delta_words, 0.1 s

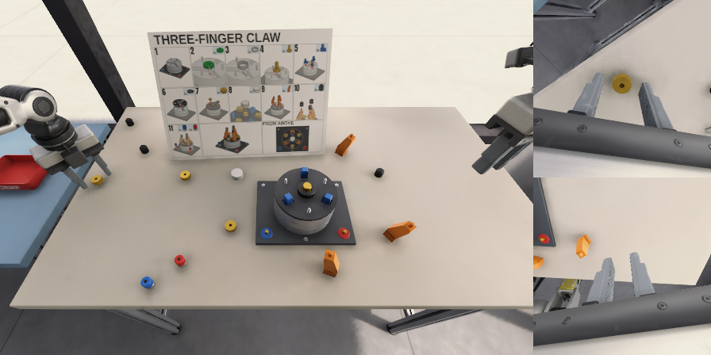R 366 296 264, 0 100 0, 96 0 29, 22. L -423 466 371, 1 100 0, 71 -1 71, 47. Base. Head 0 52. Camera 489, 0 78 62, 100 0 0

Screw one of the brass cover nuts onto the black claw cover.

R right 0 L down 5 tipaway 0 B500500500
